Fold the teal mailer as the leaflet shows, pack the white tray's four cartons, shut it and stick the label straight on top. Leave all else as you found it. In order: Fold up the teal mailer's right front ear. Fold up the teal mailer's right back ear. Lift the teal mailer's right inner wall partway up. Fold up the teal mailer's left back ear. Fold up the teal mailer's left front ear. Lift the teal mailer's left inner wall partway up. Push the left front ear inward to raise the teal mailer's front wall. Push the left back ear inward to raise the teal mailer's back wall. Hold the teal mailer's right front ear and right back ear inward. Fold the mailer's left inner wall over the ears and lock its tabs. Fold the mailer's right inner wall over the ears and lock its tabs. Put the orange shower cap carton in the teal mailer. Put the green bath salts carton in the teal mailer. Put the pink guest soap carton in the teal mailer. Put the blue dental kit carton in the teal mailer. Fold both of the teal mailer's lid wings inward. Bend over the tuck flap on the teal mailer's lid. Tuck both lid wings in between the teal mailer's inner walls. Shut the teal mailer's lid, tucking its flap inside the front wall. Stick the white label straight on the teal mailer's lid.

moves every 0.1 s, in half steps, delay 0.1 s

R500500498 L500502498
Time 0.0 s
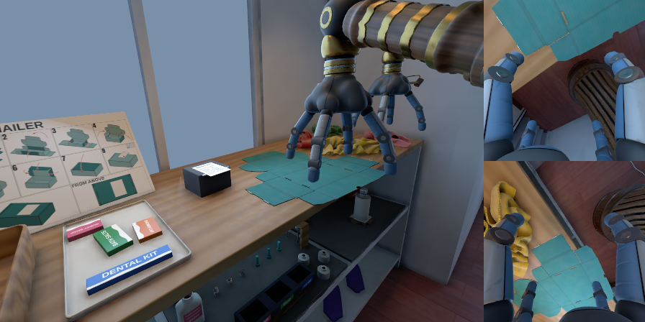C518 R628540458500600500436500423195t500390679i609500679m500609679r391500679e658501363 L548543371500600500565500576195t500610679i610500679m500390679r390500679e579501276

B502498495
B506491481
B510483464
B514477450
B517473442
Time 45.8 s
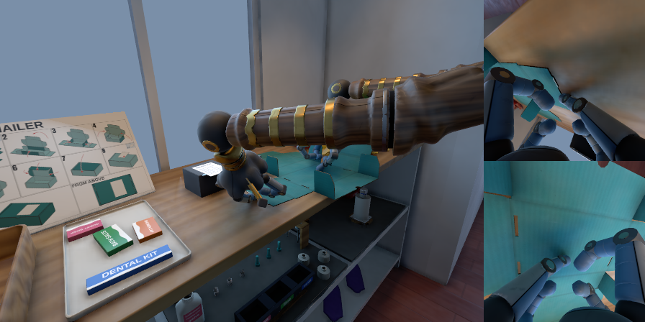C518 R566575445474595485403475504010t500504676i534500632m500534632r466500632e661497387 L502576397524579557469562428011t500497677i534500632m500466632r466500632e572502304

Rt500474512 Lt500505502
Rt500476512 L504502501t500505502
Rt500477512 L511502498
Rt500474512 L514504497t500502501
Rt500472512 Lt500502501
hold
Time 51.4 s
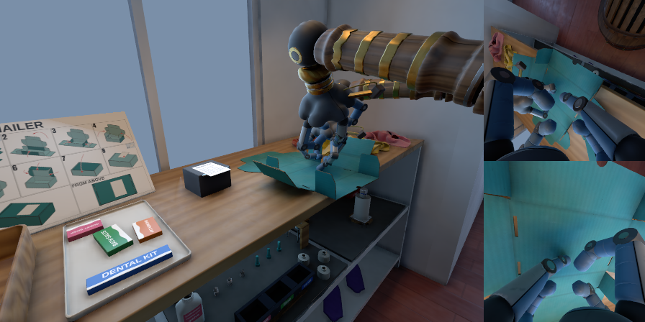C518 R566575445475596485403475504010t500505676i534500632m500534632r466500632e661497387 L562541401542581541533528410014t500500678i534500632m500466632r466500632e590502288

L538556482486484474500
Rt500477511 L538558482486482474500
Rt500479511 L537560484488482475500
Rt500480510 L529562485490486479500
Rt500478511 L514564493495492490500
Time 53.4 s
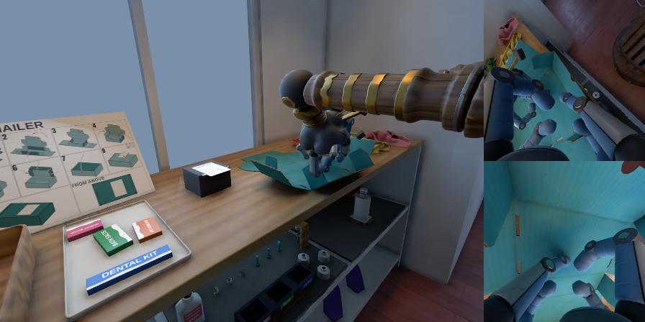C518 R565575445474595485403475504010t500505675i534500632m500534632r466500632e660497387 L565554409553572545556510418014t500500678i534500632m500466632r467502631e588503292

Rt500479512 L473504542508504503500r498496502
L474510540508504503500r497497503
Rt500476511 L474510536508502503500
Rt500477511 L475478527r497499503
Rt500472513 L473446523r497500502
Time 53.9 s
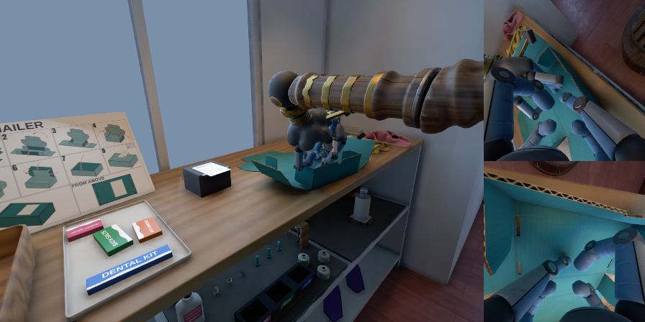C518 R566575445474596485403475504008t500507675i534500632m500534632r466500632e661497387 L558554420551571548555517418014t500500678i534500632m500466632r467498631e582503300

Rt500472513 L463456543
R505518492 L449482567502500497500r500502499
R505504492t500471513 L443498580r501502499
R508486491t500471513 L442504582502500497500
R510474492 L443504580r501501499
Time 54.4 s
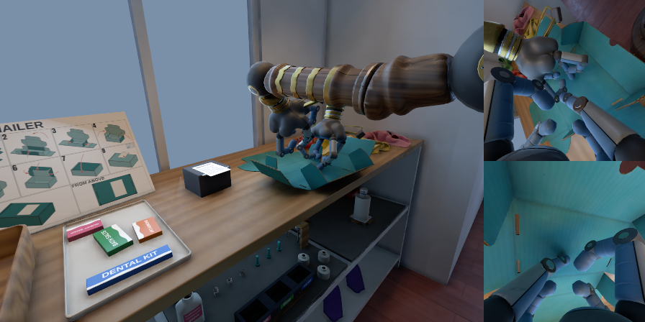C518 R565574445474596485403475504014t500501678i534500632m500534632r466500632e660497387 L546545434552569549555517418014t500500678i534500632m500466632r465499633e570500315

R507472493497502498500t500481506 L444504578503498499500
R504484486492510495500t500490503 L447512578503498499500
R501498479488516490500t500513495 L450524573503498499500
R502506475486520488500t500524491 L466552556
R502504475486522488500t500522491 L485580538
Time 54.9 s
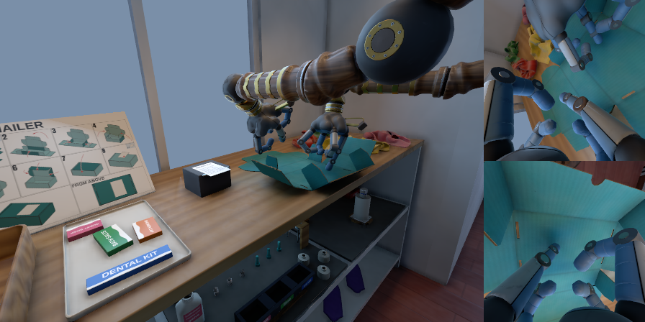C518 R566569442478596481403480512037t500477688i534500632m500534632r466500632e660497387 L530548457555567550555517418014t500500678i534500632m500466632r465500632e553489337

R503506473484520487500t500511495 L497582522
R504508476485518490500t500504498 L503566514
R504518486492512495500 L504540505
R503526495
R501530498
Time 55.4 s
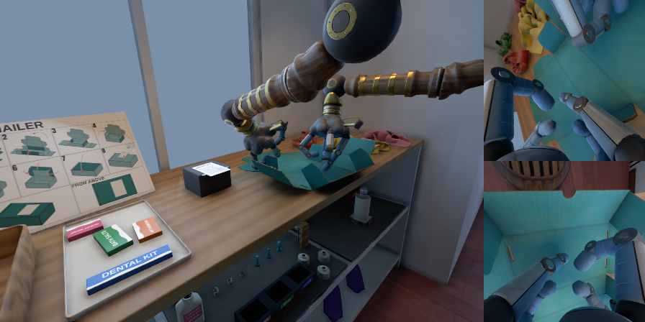C518 R567571436483595473405492531015t500500679i534500632m500534632r466500632e658496387 L528565464555566551555517418014t500500678i534500632m500466632r465500632e546481349

R501528498
R501522498
R500520500500500500500t500496502
Rt500494503
Rt500493504
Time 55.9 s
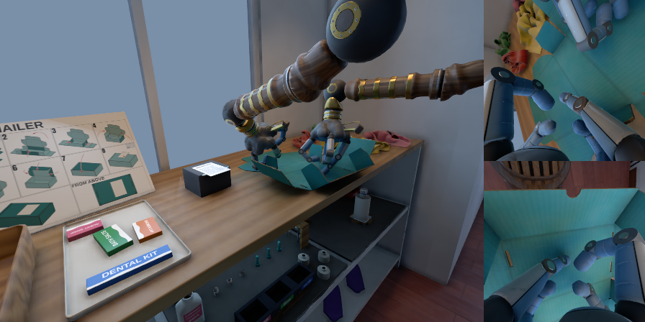C518 R567575436483595473405492531010t500504676i534500632m500534632r466500632e658496388 L529565463554567551556518419014t500500678i534500632m500466632r465500632e546481348

Rt500493504
R501518498t500493505 L502498497502500501500
R501522498t500492505 L509490489508502505500
R499526497t500489506 L518480480513504509500
Rt500491505 L522472474518502512500
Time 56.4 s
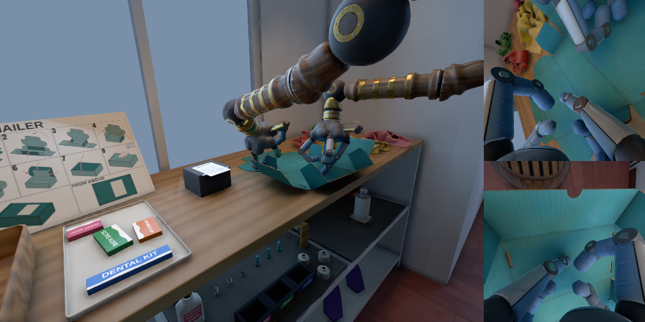C518 R567575436483595473405492531008t500506676i534500632m500534632r466500632e658496388 L529564463553567553555521419014t500500678i534500632m500466632r465499632e548484345

R498526499t500489506 L522470469521500511500
Rt500487507 L523472465521498511500r501503500
Rt500484508 L524476463521498511500
Rt500487507 L526482460520498510500r501504499
Rt500486507 L527488458520496510500r502504499
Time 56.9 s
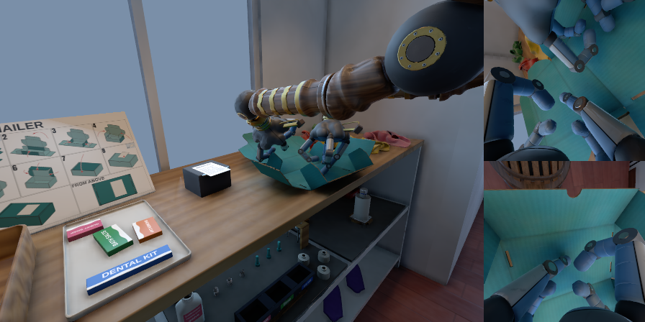C518 R567575436483595473405491531009t500505676i534500632m500534632r466500632e657495388 L534555455545562564549543424014t500500678i534500632m500466632r465498633e562496326

Rt500486507 L528494456520496510500r502505499
Rt500482508 L530500455521498509500r501505499
Rt500484508 L528506456519498508500
R502526497t500482508 L528514456518496509500r500504499
R502510497t500482509 L527520458518496509500
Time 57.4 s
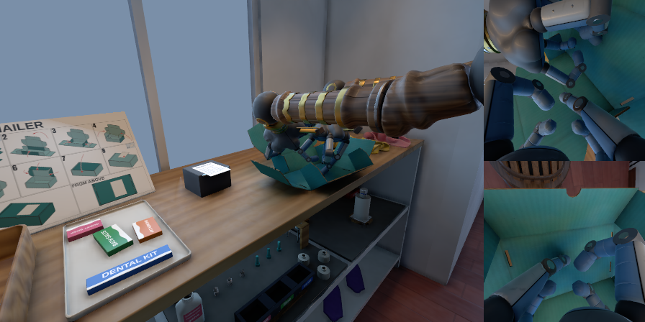C518 R567574436482595473405491531011t500504676i534500632m500534632r466500632e657495388 L541552444538554575543562434014t500500678i534500632m500466632r467500631e575502308

R505488496t500481509 L524524463517498506500r499504500
R520458487498502499500 L515518477511498502500r498503501
R535434482497506501500t500489504 Lr497503503
R544418488491514503500t500509496 L508508498502500497500r496503503
R547416495484524506500t500514494 L507508500r496503504
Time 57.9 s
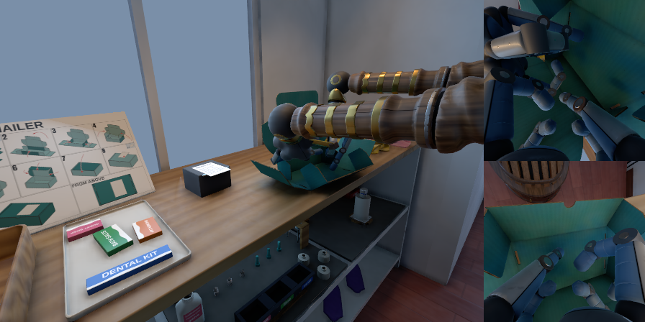C518 R570565434482594473406492533030t500485685i534500632m500534632r466500632e661498385 L545555437533548582540572442014t500500678i534500632m500466632r468501630e583503297

R542436494481528507500t500513494 L506508502
R535458487480530509500 Lr497502504
R526474481480530509500 L504510501r496502503
R523486476480530509500t500501500 L506510502r496502503
R519496474480530509500 Lr496502503
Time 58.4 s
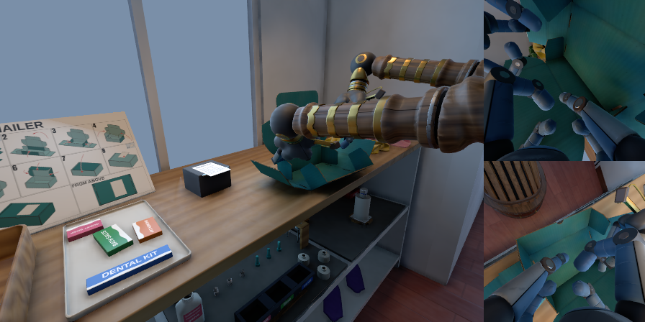C518 R580549431467588465419492558015t500499679i534500632m500534632r466500632e671501377 L546555437533547582539572443014t500500678i534500632m500466632r467501631e584503297

R517500473480528509500
R519500474480530509500 Lr496502504
R517500473480530509500
R517502473482530510500 Lr496502504
R516506475482528510500
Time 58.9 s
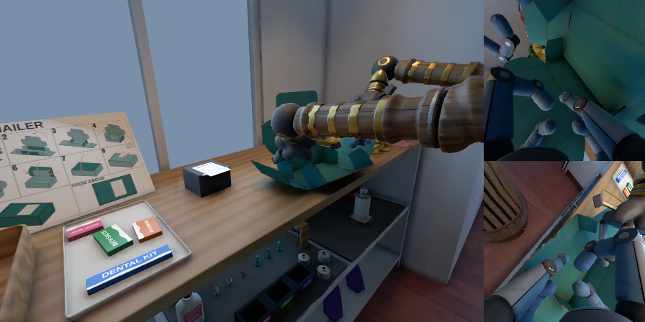C518 R584547424449578462440500580015t500500679i534500632m500534632r466500632e682503367 L547555438532548582539572443014t500500678i534500632m500466632r466500632e584503297

R513520480486522507500
R509532487492516505500
R505524492496508502500
hold
R500504500
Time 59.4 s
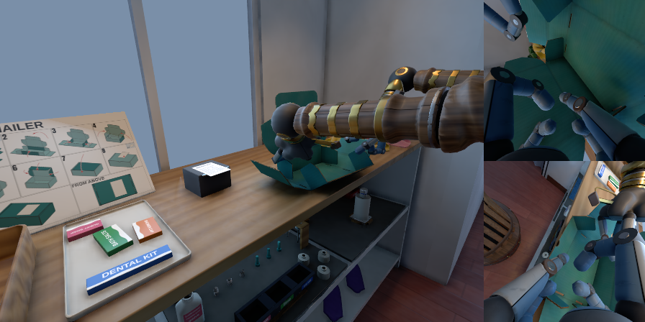C518 R587552419439571465456507589015t500500679i534500632m500534632r466500632e689503359 L547554438532548582539572443014t500500678i534500632m500466632r466500632e584503297

hold
R499502502
R491508513497504501500 Lr496503502
R481512528494508498500 L503512499
R477506540489514498500
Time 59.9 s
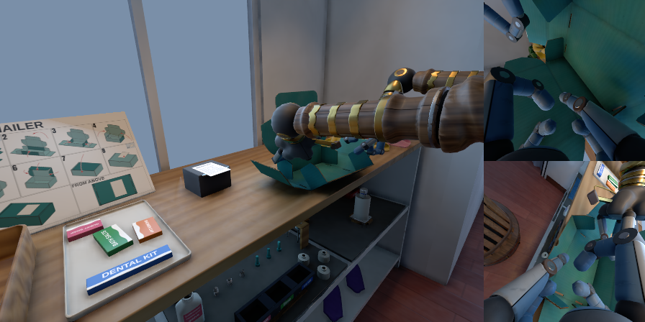C518 R586553421438570465457507590015t500500679i534500632m500534632r466500632e688503360 L547554438532548582539572443014t500500678i534500632m500466632r466500632e584503297

R477496542488520497500
R477498542485522497500
R477502542485522497500 Lr496503503
R477506542485524497500r498502502
R477508542484524499500
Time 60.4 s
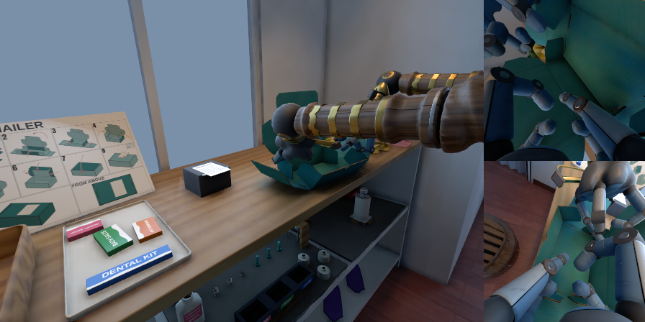C518 R579552432435568467474521594015t500500679i534500632m500534632r467499630e682502368 L547555438532548582539572443014t500500678i534500632m500466632r466500632e584503297

R482512538486522500500r497502503
R486514532490518501500
R492512516494510501500r497503503 Lr496503504
R498510503r497503503
Rr496503504
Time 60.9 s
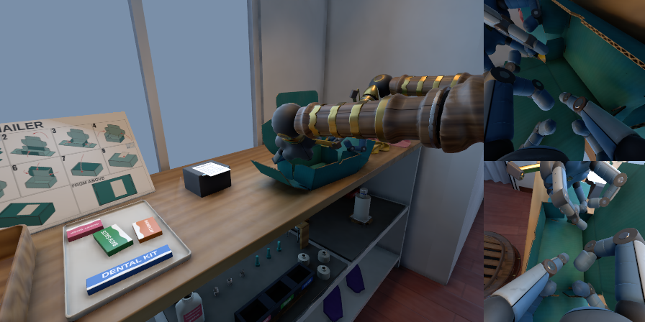C518 R575553442432567472492532594015t500500679i534500632m500534632r467499631e677502374 L547555438532548582539572443014t500500678i534500632m500466632r466500632e584503297

hold
L500512500
hold
hold
Rr496501503
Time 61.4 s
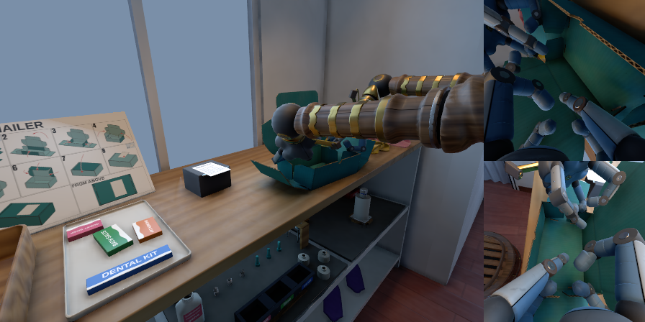C518 R575553442432567472493532594015t500500679i534500632m500534632r467501632e677502374 L547555437532548582539572443014t500500678i534500632m500466632r466500632e584503297

R499510497498500506500
R498510499492502505500 L502510501
R501512503484502502500r495501504 Lr496504503
R502512504479502503500 L501510503
R501514506478504505500
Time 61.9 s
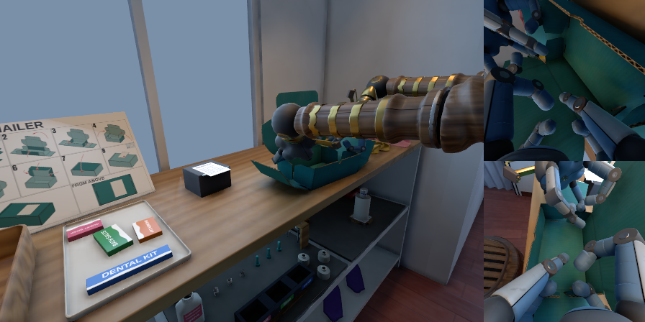C518 R575553443432566468494540592015t500500679i534500632m500534632r467500632e676501376 L546555438532548582539572443014t500500678i534500632m500466632r466500632e584503297

R499516502478504505500
R498516499479502503500
R495518497481502504500
R496518495485500505500 L502508497r496503503
R498516492r494503504 L508488477
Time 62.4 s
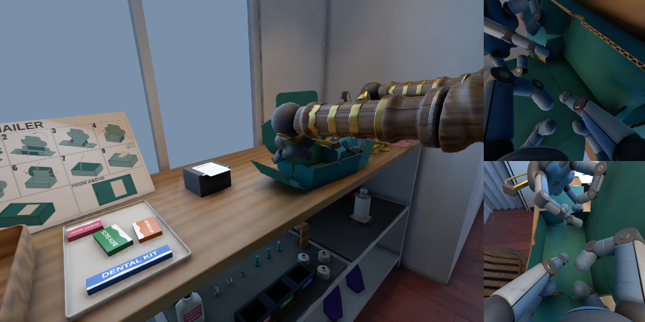C518 R574554444432559457497557582014t500500679i534500632m500534631r467498632e671499384 L546554438532548582539572443014t500500678i534500632m500466632r466501632e584503297

Rm500501501 L511466454500500493500r497502503
R501514491m500502502r494504504 L500458438493498488500r500499500
Rm499502503 L484466432488496482500r502497498
Rm499502502 L468476446482494476500r503498497
Rm498502502r495504504 L459482461479492474500r502499498
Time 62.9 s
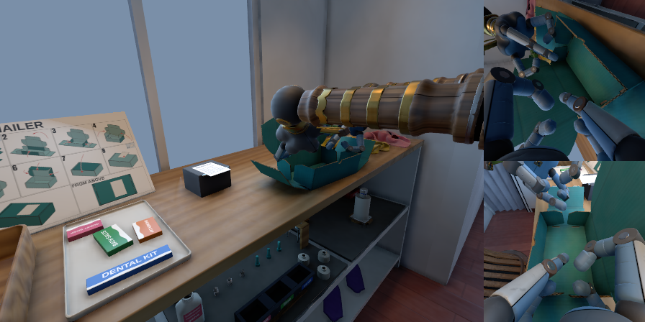C518 R573554444432559456497557582014t500500679i534500632m501534632r466499632e671499385 L545546423534550579548563439014t500500678i534500632m500466632r464501634e589503290

L454484468477492473500
Rr496504503 L454484468475492472500
Rr496504503 L453484469474492474500
Rm498503502 L453484469476492475500
R503514492496500507500m497503502 L455490470476492475500
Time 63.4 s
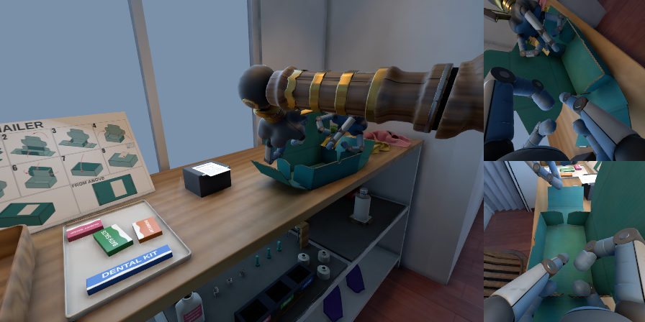C518 R573554445432559457497557582014t500500679i534500632m501534632r466500633e671499385 L533541414541557571566534433014t500500678i534500632m500466632r465500632e583503295

L460494474477494473500
L460498477477494473500
Rr497502502 L463502480477494473500
L464504481477494473500
L464506481477492473500
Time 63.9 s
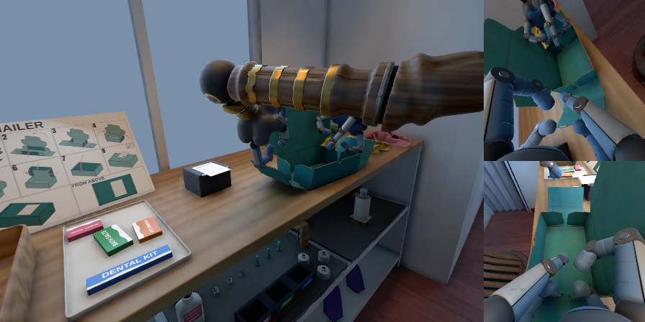C518 R573554444432559457497557582014t500500679i534500632m500534632r465501633e671499384 L522540407552559561576501435014t500500678i534500632m500466632r465500632e573502304

L465506480477492473500
Rr498502502 L465506480477494473500
Rr498501502 L464508481477494473500
L466512483479494474500
L470518483480494472500
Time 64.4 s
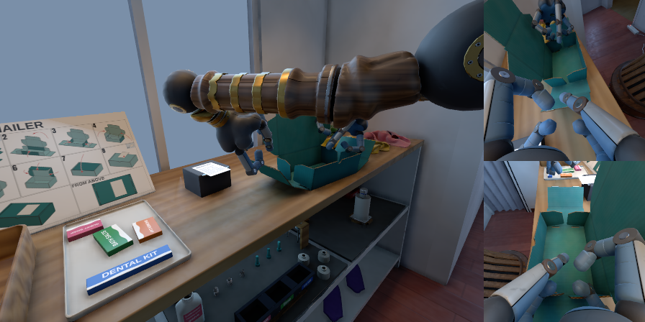C518 R573554444432559457497557582014t500500679i534500632m500534632r466500632e671499384 L512541401564556553576467444014t500500678i534500632m500466632r465500632e561498313

L472526484480494472500
L474540488480494472500
L478552490484494473500
L491560496490496482500
Rr498502502 L502560501494498491500
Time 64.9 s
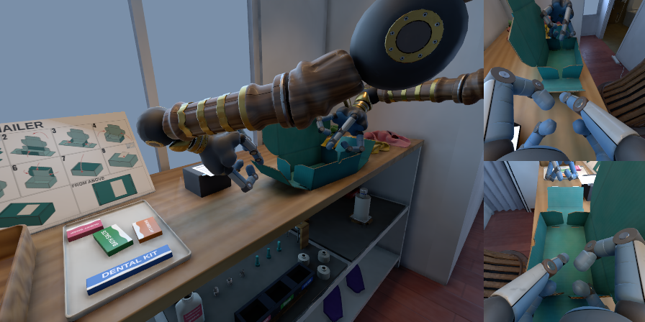C518 R573554444432559457497557582014t500500679i534500632m500534632r466500632e671499384 L506552397575545549565439455014t500500678i534500632m500466632r465500632e545492321

L506538502
L503512499499500502500
hold
hold
L530498520503500495500
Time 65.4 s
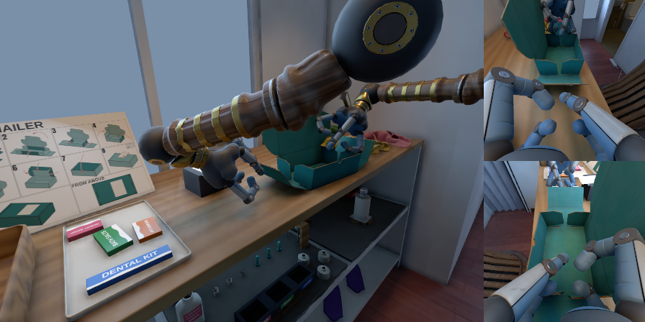C518 R573554444432559457497557582014t500500679i534500632m500534632r466500632e671499384 L506558397576543548564436456014t500500678i534500632m500466632r465500632e540489324

L556490539508500488500
L567482544511500483500
L568476542512500482500
L571482541511500483500
Rr497502502 L571488544510500485500
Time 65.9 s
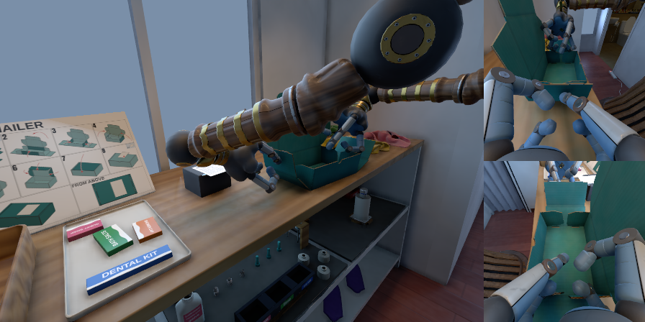C518 R573554444431559457497557582014t500500679i534500632m500534632r466500632e671499384 L522553408581530551555432451014t500500678i534500632m500466632r465500632e547492325

L568496542t500501501
L559500538500498500500
L552504534495498511500
L545510530490500520500
Rm499503503 L536514526484500525500
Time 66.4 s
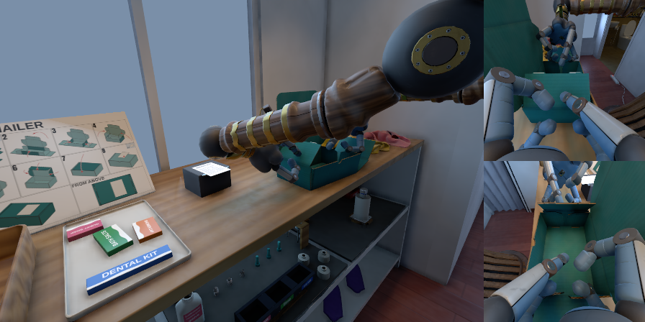C518 R573554444431559457497557582014t500500679i534500632m500534632r466500632e671499384 L538552419581531550556433451015t500501679i534500632m500466632r465500632e558495324

L530518524481498528500
L523520520482498531500
L517520514482500531500
L511516509484500528500
Rm498503502 L506514506487498520500
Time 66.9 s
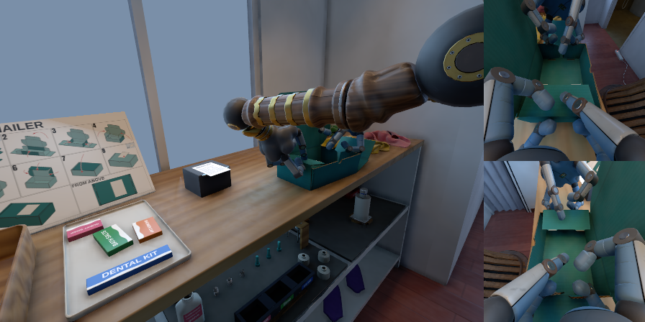C518 R574554444431559457497557582014t500500679i534500632m500534632r466500632e671499384 L544557424568560542573444462015t500501679i534500632m500466632r465500632e566498320

L503510502492498512500t500500499
hold
Lt500499499
hold
L500504500499500502500
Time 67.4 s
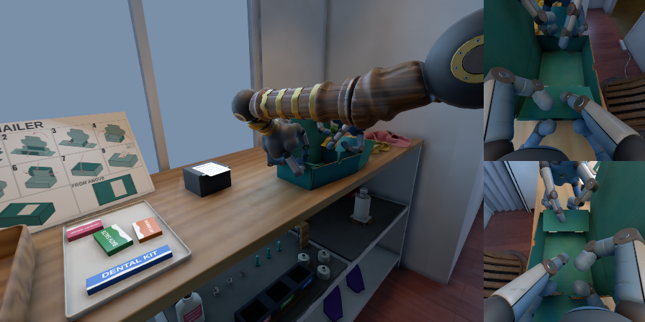C518 R574554444431559457497557582014t500500679i534500632m500534632r466500632e671499384 L544559424563567540578448465015t500501679i534500632m500466632r465500632e568499319

Rr496502502 L500510500492500512500t500498499
Rm498503501 L500514500486500522500
L501516498483500527500
L501518498483500530500
L499516497482500531500
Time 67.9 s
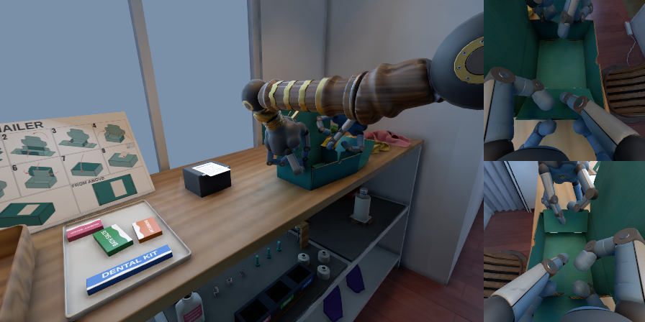C518 R573554444431559457497557582015t500500679i534500632m500534632r466500631e671499384 L544562424550580532586458470014t500500678i534500632m500466632r465500632e570499318

L499514497479500532500
Rr497502503 L498516499479500532500m500499500
Rm498503503 L498514499480500530500
L498512496480500530500
L496514495479500532500
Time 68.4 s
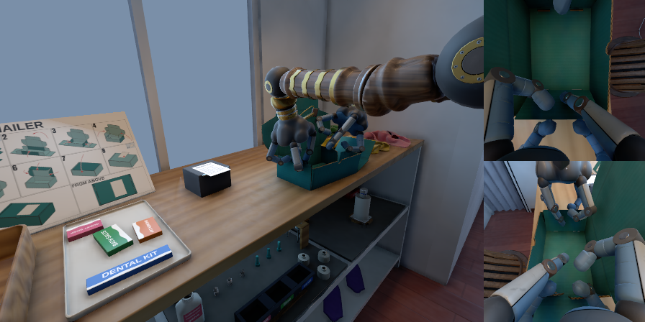C518 R574554445431559457497557582014t500500679i534500632m500534632r466500632e671499384 L542565423524596515595480476016t500501679i534500632m500465632r465500632e572499320

Rr497502503 L496516495479500532500t500497499
L496520495479500532500
Rm499503502 L495522492479500532500m500501500r501500500
L495524492479500532500
L494524491483498527500t500496498
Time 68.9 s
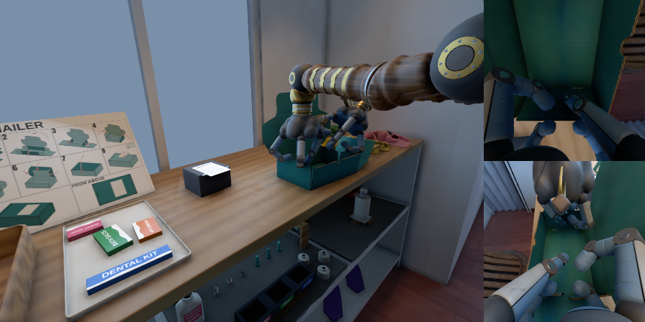C518 R574554445431559457497557582015t500500679i534500632m500534632r466500632e671499384 L541567423494600497597505477016t500501680i534500632m500465631r465500631e574498325

L492524490486498522500
Rm498502502 L490522489491500513500t500495497m501500501
hold
Lr501501502
Lr500501503
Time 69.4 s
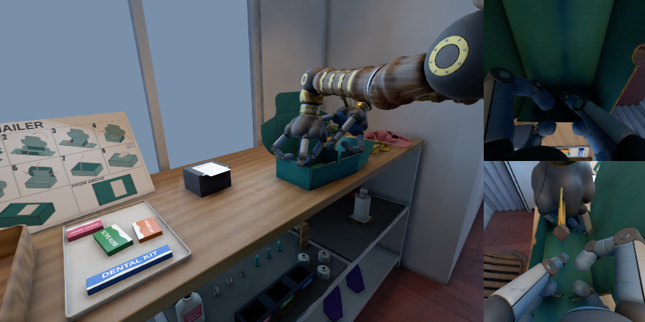C518 R574554445432559457497557582015t500500679i534500632m500534632r467500632e671499384 L540568423481598489596516477016t500501680i534500632m500466630r466499630e575497328

Rr496502504 Lt500494497m500500503
Lr500502504
hold
Lt500493496m500500503r500502504
L494514491497498501500m500499503r500502504
L494512491496498502500m500499504r500502505
Rr496502503 L492510490497498505500
L490508489495498508500t500492495
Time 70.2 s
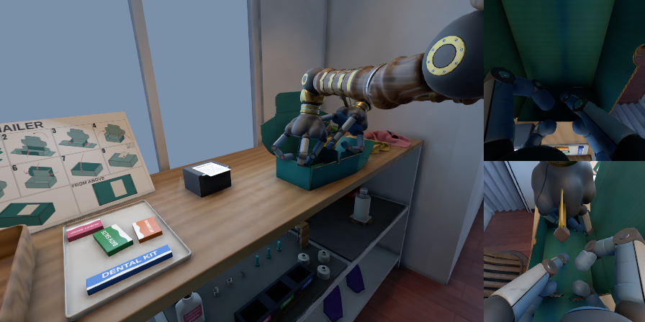C518 R574554445432559457497557582015t500500679i534500632m500534632r466500632e671499384 L540567423479597487596517477016t500502680i534500632m500466632r466500632e575497329

L492510490m501499502
Rm499501501 L494510494499500502500t500491494m501499501
R501516491 Lt500490494r500502502
Rr496502502 Lm501499500r500502501
Rr495502502 Lt500489494
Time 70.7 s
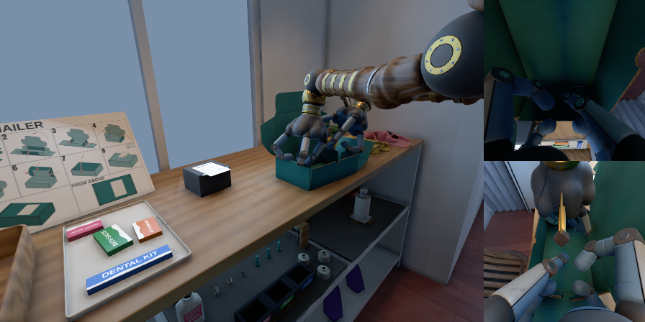C518 R574554445432559457497557582014t500500679i534500632m500534632r467500632e671499384 L540567422476596485595521476018t500503680i534500632m500465634r466500633e575497330

R501518491 L494508491499500502500t500488493
R501522491 Lm501500500
Rm498502501r495503504 L493506493498498503500t500488493m501500499
L493506493497498505500r499502501
Rm498503502r495504505 L491506492497500505500t500487493m500501499
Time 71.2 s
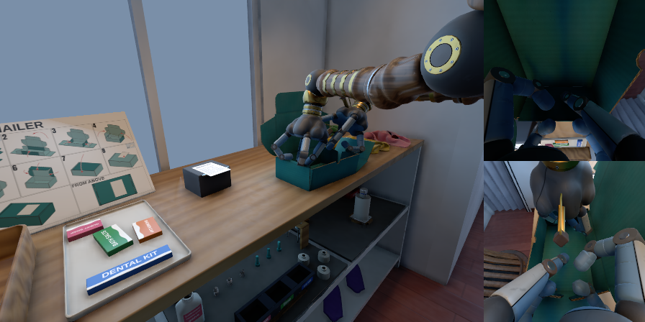C518 R574555445432559457497557582013t500500679i534500632m501533631r467499631e671499385 L540567422474595484595522476017t500502680i534500632m501465633r466500633e575497330

Rm497504502 L491506492497500505500t500487492
Rr495505505 Lr500501500
Lm499500500
Rm497504503r494505505 Lt500491494
Rr494506505 Lt500492495
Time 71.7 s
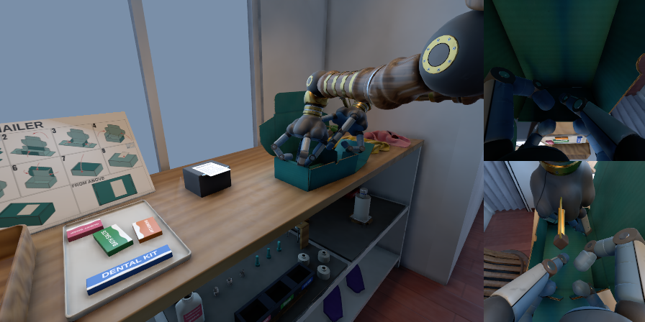C518 R574554445432560457498557582014t500500679i534500632m501533631r467499631e671499385 L539568421472594482594524475013t500498678i534500632m500466632r466501632e575496331

R501518491
R501512491r494506506 L494508494t500493495
R503502492 L493512493t500493496
R512490500m497503502 L493514493499498502500r500500501
R525480509r496503503 L493514493498498503500t500494496
R546470518m500499500r498502502 L494516494496500507500t500495497
